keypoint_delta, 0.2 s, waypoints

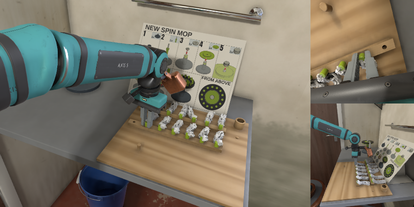R 6 508 632, 0 100 0, -85 0 53, 13. Camera 545, 4 56 83, 100 -7 0

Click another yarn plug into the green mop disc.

R500486499489501508510500495
